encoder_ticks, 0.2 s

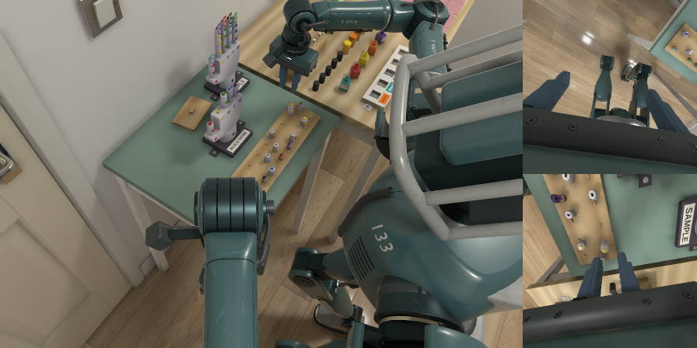R joints 111 92 -105 118 -88 96 -47, 337 -426 129, 0 -1 -100, 96 -29 0, 23. L joints 135 45 -98 118 -51 97 -107, 316 156 310, 0 0 -100, 0 -100 0, 110. Torso joints 313. Base. Camera 259 336 877, 9 -53 -84, -97 -25 5
3314,3092,851,3391,1045,3137,1518,23,3582,2564,939,3394,1471,3150,835,110,313,0,0,2048

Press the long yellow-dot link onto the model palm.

3270,3132,825,3403,1002,3079,1486,23,3582,2564,938,3394,1470,3150,835,110,313,0,0,2048
